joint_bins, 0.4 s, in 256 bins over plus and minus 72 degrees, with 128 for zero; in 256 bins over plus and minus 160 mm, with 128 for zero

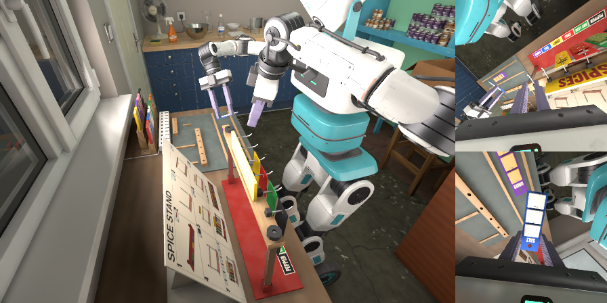R joints 82 62 -74 110 114 -81 -9, 401 -173 187, -11 50 -86, -81 46 37, 49. L joints 119 54 -88 113 121 -84 38, 391 136 327, 8 -37 -93, 45 84 -30, 17. Torso joints 357. Base. Camera 605 701 664, -19 -78 -60, -97 26 -3

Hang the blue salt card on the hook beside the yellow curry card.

122 111 138 131 135 143 101 93 128 131 127 140 129 148 180 35 128 128 128 128
